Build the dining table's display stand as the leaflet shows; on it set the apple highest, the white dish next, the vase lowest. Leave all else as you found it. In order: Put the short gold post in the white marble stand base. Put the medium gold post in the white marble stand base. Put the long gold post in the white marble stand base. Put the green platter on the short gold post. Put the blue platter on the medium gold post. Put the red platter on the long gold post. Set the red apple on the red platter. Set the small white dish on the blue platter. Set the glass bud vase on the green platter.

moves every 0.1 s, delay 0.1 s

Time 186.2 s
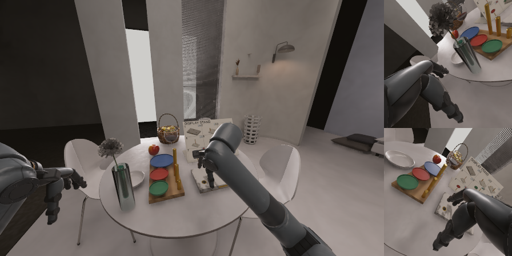C519 R516586358500600499479501598096t517487622i529606624m506607625r482607621e575603305 L407583326500600499522499403096t517513622i529394623m506393625r482393621e391605252 E487518

hold
R500496500e503495502
R500489500e507486506
R500479500e507478510
R500470499e508470513
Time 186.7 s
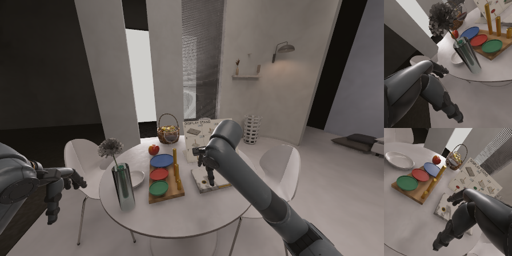C519 R516581359500600499479501598096t517487622i529606624m506607625r482607621e577598308 L407583326500600499522499403096t517513622i529394623m506393625r482393621e391605252 E487518

R500470499e508469512
R500477499e507475508
R500486500e505485504
hold
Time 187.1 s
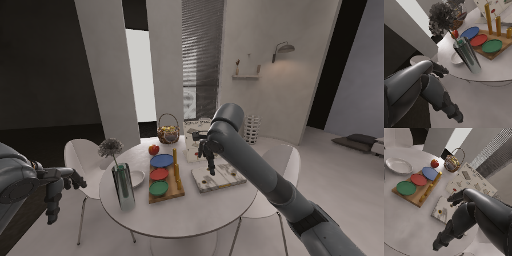C519 R516571358500600499479501598096t517487622i529606623m506607625r482607621e580587312 L407583326500600499522499403096t517513622i529394623m506393625r482393621e391605252 E487518

hold
hold
R500498500 L500498500
R500495500e500495500 L500495500e500495500
R500490500e500490499 L500491500e500490499
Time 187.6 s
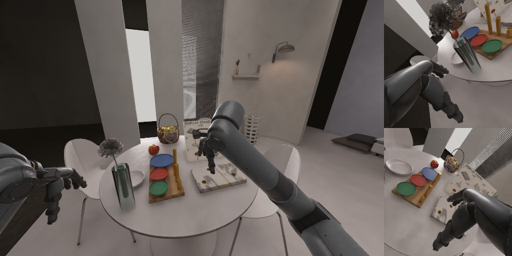C519 R516570358500600499479501598096t517487622i529606623m506607625r482607621e580586312 L407582326500600499522499403096t517513622i529394623m506393625r482393621e391604252 E487518

R501486499e501486499 L500486499e500486499
R501482499e500483500 L500482499e500482500
R500478500e499479501 L500477500e500479502
R500474500e498476502 L500474500e500476504
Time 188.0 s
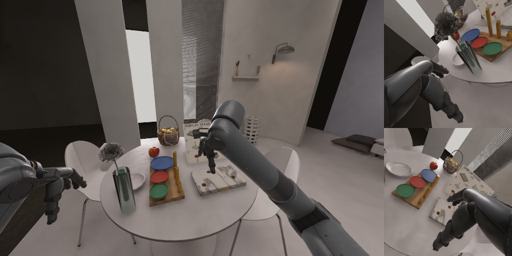C519 R516570358500600499479501598096t517487622i529606623m506607625r482607621e580585312 L407582326500600499522499403096t517513622i529394623m506393625r482393621e391603252 E487518

R500477500e499478501 L500477500e500478502
R500478500e499479501 L500478500e500478501
R500479500e500479500 L500479500e500479500
R500479500e500479500 L500479500e500479500
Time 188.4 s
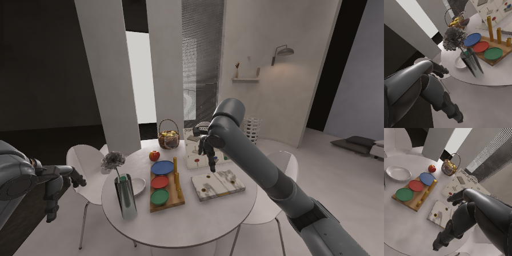C519 R516569359500600499479501598096t517487622i529606623m506607625r482607621e580584312 L407581326500600499522499403096t517513622i529394623m506393625r482393621e391603253 E487518

R500479500e500479500 L500479500e500479500
R500480500e500480500 L500480499e500480499
R500480499e500480500 L500480499e500480499
R500481499e501480500 L500480500e500480499
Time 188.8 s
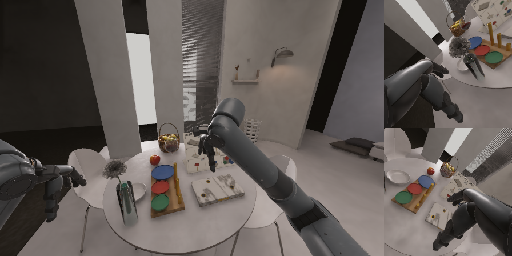C519 R516569359500600499479501598096t517487622i529606623m506607625r482607621e580584312 L407581326500600499522499403096t517513622i529394623m506393625r482393621e391603253 E487518

R500479500e500479500 L500479500e500479501
R500480500e500480500 L500480500e500480500
R500481500e500480500 L500481500e500480499
R500480500e500480500 L500480500e500480500
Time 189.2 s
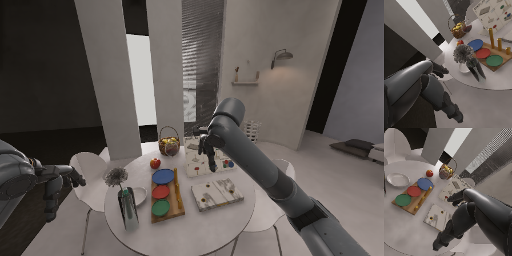C519 R516569358500600499479501598096t517487622i529606623m506607625r482607621e580584312 L407581326500600499522499403096t517513622i529394623m506393625r482393621e391603253 E487518

R500480500e500480500 L500480500e500480500
R500480500e500480500 L501480500e500480500
R500480500e500480500 L500480500e500480500
R500480500e500480500 L500480500e500481500
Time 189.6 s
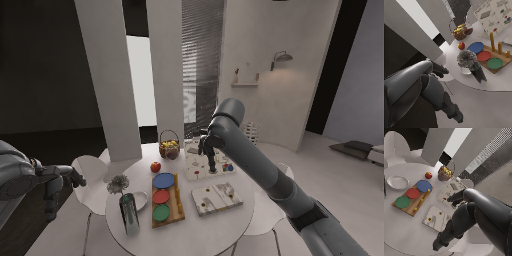C519 R516569359500600499479501598096t517487622i529606623m506607625r482607621e580584312 L408581326500600499522499403096t517513622i529394623m506393625r482393621e391603253 E487518

R500480499e500480500 L500480499e500480500
R500479500e500480500 L500479499e500480500
R500480500e500480500 L500480500e500480499
R500481500e500481499 L500481500e500480499
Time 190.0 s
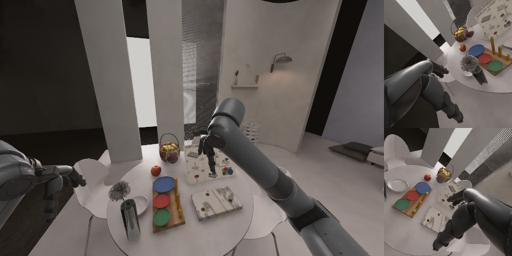C519 R516569359500600499479501598096t517487622i529606623m506607625r482607621e580584312 L407581326500600499522500403096t517513622i529394623m506393625r482393621e391603253 E487518

R500481500e501480499 L500481500e500480499
R500483499e501481499 L500483500e501482498
R500486499e502485498 L500486500e501484497
R500491500e501490499 L500491500e500490498
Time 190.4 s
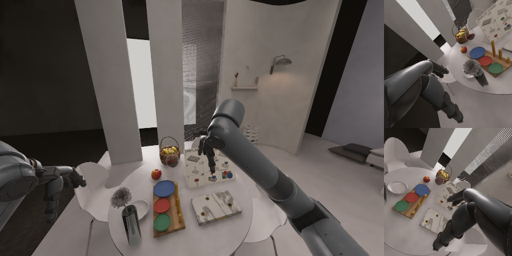C519 R516570358500600499479501598096t517487622i529606623m506607625r482607621e580586312 L407582326500600499522499403096t517513622i529394623m506393625r482393621e391604252 E487518

Le500496499
hold
hold
hold
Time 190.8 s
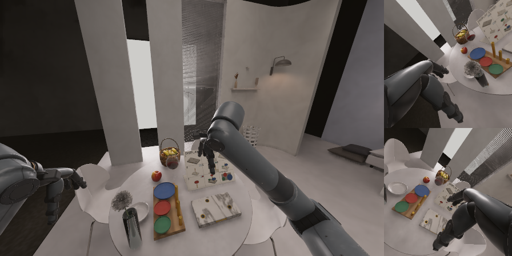C519 R516571358500600499479501598096t517487622i529606623m506607625r482607621e581587311 L407583326500600499522499403096t517513622i529394623m506393625r482393621e391605251 E487518

hold
B501500502
B503500509
B507500520
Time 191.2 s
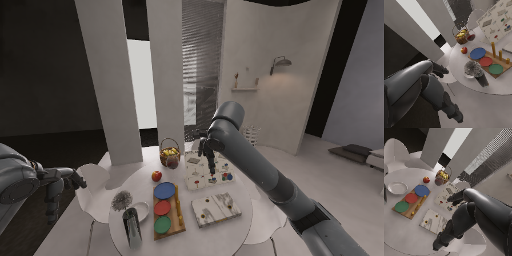C518 R516571359500600499479501598096t517487622i529606623m506607625r482607621e580587312 L407583326500600499522500403096t517513622i529394623m506393625r482393621e391605252 E487518

L499500500 B512500532
R497500501 B516501542
B520501551
B523501558
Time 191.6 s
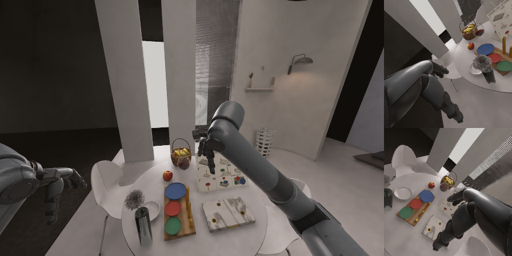C519 R516571358500600499479501598096t517487622i529606623m506607625r482607621e580587312 L407583326500600499522499403096t517513622i529394623m506393625r482393621e391605252 E487518

L499500499 B525501564
R499500500 L499500499 B527502570
B529502576
R498499500 L498500500 B531502579
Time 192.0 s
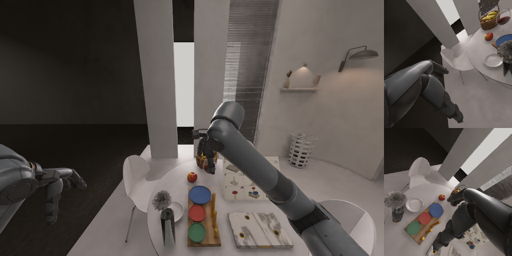C519 R515571358500600499479501598096t517487622i529606623m506607625r482607621e580587312 L407583326500600499522499403096t517513622i529394623m506393625r482393621e391605251 E487518

B532502580
B531502579
B530502577
B529502574
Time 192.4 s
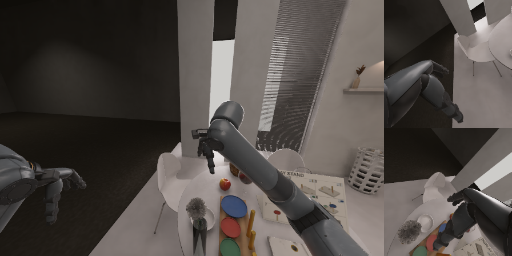C519 R515571358500600499479501598096t517487622i529606623m506607625r482607621e580586311 L407583326500600499522499403096t517513622i529394623m506393625r482393621e391605251 E487518

B527502571
B525502565
B523502557
B519501547
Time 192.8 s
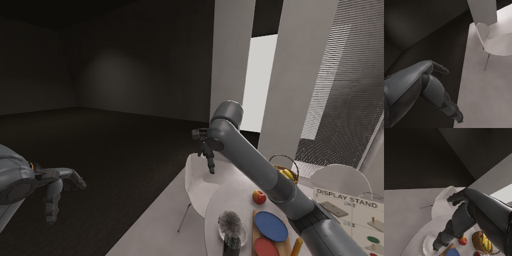C519 R516571358500600499479501598096t517487622i529606623m506607625r482607621e580586312 L407583326500600499522499403096t517513622i529394623m506393625r482393621e391605251 E487518

L502499500 B515501537
R503499498 B511501528
B508501519
hold
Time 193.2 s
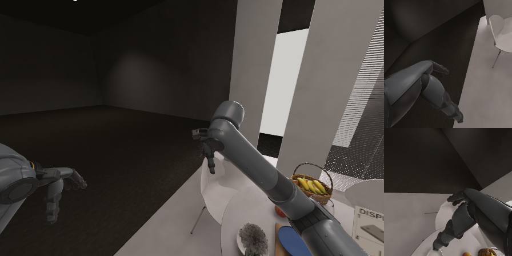C519 R516571358500600499479501598096t517487622i529606623m506607625r482607621e580587312 L407583326500600499522499403096t517513622i529394623m506393625r482393621e391605251 E487518

R502500499 L501499500 B506501494
R502500499 B516500478
R502500501 L502500502 B528500462
B538499447
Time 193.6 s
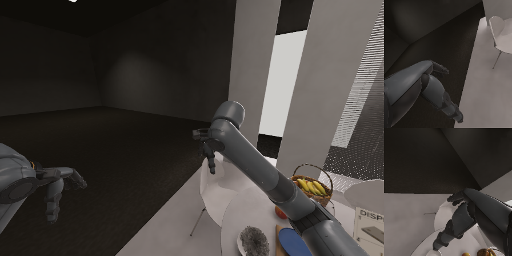C518 R516570359500600500479500598096t517487622i529606623m506607625r482607621e581587314 L407582327500600500522500403096t517513622i529394623m506393625r482393621e391605254 E487518

R501504507 L501503507 B547498436
R502502504 L502501504 B553497427
R503500501 B556496424
L503499500 B555496425
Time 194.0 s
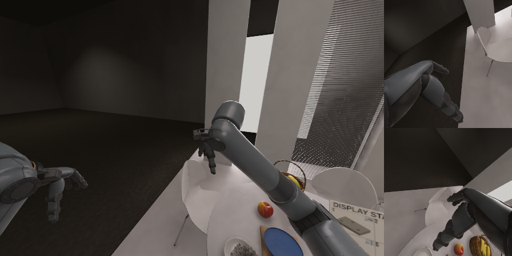C519 R517571358500600499479501598096t517487622i529606623m506607625r482607621e581587311 L408583327500600499522499403096t517513622i529394623m506393625r482393621e392605252 E487518

B551496432
B545497441
B537498452
L499499496 B525498468
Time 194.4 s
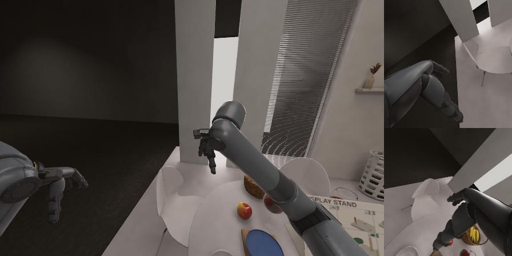C519 R516571358500600499479501598096t517487622i529606623m506607625r482607621e581587310 L408583326500600499522499403096t517513622i529394623m506393625r482393621e391605251 E487518

R499498496 B513499484
B504499494
R498497494 L498498494 B500499490
B499499476
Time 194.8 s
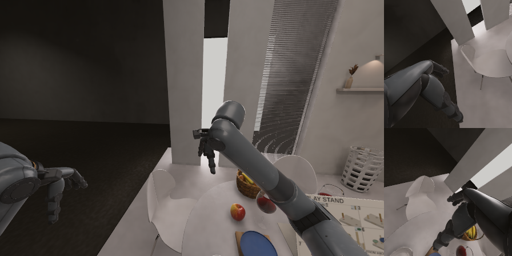C518 R516571358500600499479501598096t517487622i529606623m506607625r482607621e581587312 L407583326500600499522499403096t517513622i529394623m506393625r482393621e391605252 E487518

R501500501 L501500501 B500499460
L504500504 B500499448
R504501503 B500499439
R503500500 L502499500 B500499433
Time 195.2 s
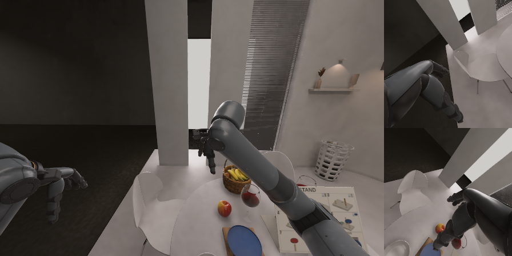C519 R516571358500600499479501598096t517487622i529606623m506607625r482607621e581587311 L408583326500600499522499403096t517513622i529394623m506393625r482393621e391605251 E487518

R501499497 B500499428
L500499499 B500499424
B500499424
B500499424
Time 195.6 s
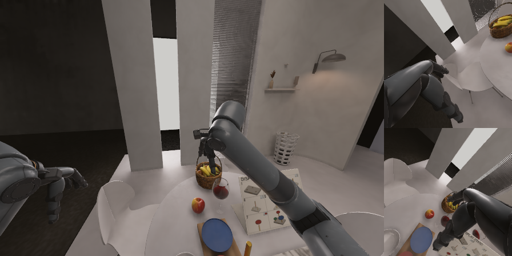C519 R517571358500600499479501598096t517487622i529606623m506607625r482607621e581587312 L408583327500600499522499403096t517513622i529394623m506393625r482393621e391605252 E487518

B499499427
B499499433
B500499441
L499500498 B500499451
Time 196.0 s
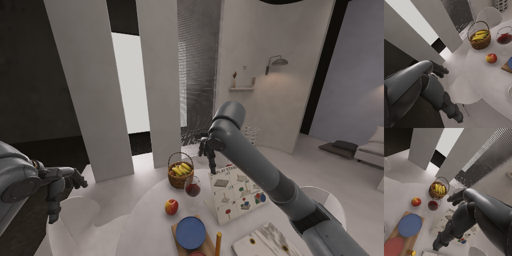C518 R516571358500600499479501598096t517487622i529606623m506607625r482607621e580587312 L408582327500600499522499403096t517513622i529394623m506393625r482393621e391605252 E487518

B499499463
R498500500 B499499475
R498499499 L498500498 B500499487
R498499499
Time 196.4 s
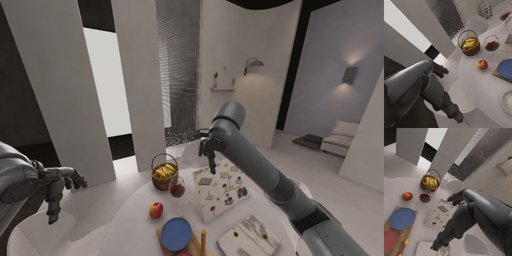C519 R516571358500600499479501598096t517487622i529606623m506607625r482607621e580587311 L408583326500600499522499403096t517513622i529394623m506393625r482393621e391605252 E487518

R498500500 L498500499
hold
hold
hold
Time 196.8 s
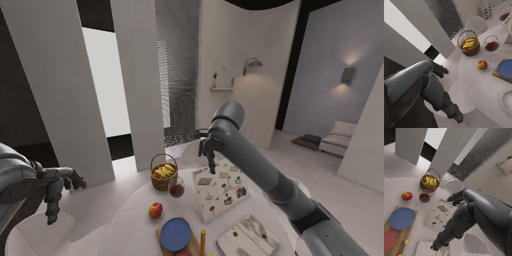C519 R516571358500600499479501598096t517487622i529606623m506607625r482607621e581587312 L407583326500600499522499403096t517513622i529394623m506393625r482393621e391605252 E487518

hold
hold
B500500500
E497510
E489535
